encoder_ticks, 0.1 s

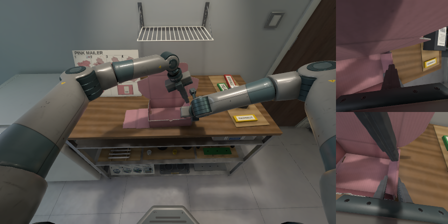R joints 91 32 -116 119 -139 70 -80, 633 -119 39, 56 4 -83, 7 -100 0, 30. L joints 84 10 -88 75 -88 67 -113, 687 -109 106, 5 -40 -91, 6 -91 41, 0. Torso joints 680. Base. Head 0 47. Camera 136 -1 605, 68 0 -73, 0 -100 0
3084,2407,732,3405,465,2839,1137,30,3002,2167,1052,2901,1045,2811,760,0,680,0,0,2048,2048,2583

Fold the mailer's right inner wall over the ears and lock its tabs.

3084,2411,730,3404,464,2836,1134,30,3002,2167,1052,2901,1045,2810,760,0,680,0,0,2048,2049,2583
